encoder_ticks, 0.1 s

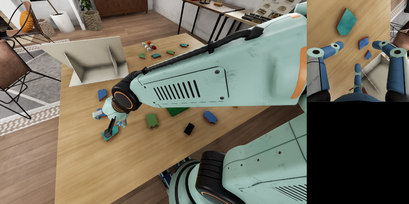R joints -35 -17 131 -2 22 8, 342 248 130, 40 40 -83, 79 31 53, 76, tips 0 -45 146, 40 23 147, -40 23 147. Torso joints 69. Base. Head -26 54. Camera 73 178 522, 52 -26 -81, -44 -90 0
1648,1853,3537,2030,2295,2140,76,0,-45,146,40,23,147,-40,23,147,69,0,0,2048,1750,2668

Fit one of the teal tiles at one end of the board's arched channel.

1632,1904,3472,2030,2403,2295,75,0,-46,146,40,23,146,-40,23,146,69,0,0,2048,1750,2668
